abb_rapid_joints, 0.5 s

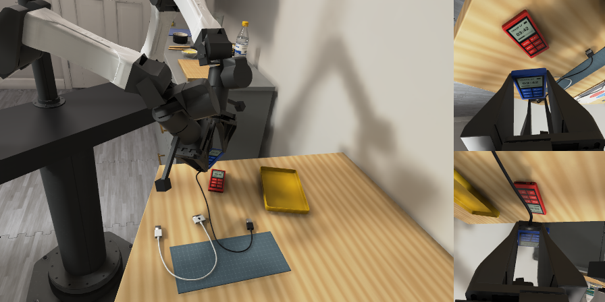R joints 33 51 57 43 59 -64, 518 57 87, 8 65 -75, -95 -17 -25, 25. L joints 16 24 98 32 70 -63, 494 154 88, 30 -45 -84, 95 17 25, 39. Camera 873 -416 526, -44 72 -54, 80 59 13
T_ROB_R: MoveAbsJ [32.8,51.2,56.9,42.8,59.5,-64.5], vmax, fine, tool0;
T_ROB_R: g_MoveTo 24.8;
T_ROB_L: MoveAbsJ [15.7,24.3,98.1,31.9,69.5,-63.4], vmax, fine, tool0;
T_ROB_L: g_MoveTo 38.7;

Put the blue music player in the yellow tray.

T_ROB_R: MoveAbsJ [32.9,51.3,56.0,43.1,58.9,-64.5], vmax, fine, tool0;
T_ROB_R: g_MoveTo 45.8;
T_ROB_L: MoveAbsJ [15.9,24.3,98.1,31.8,69.1,-63.4], vmax, fine, tool0;
T_ROB_L: g_MoveTo 28.7;
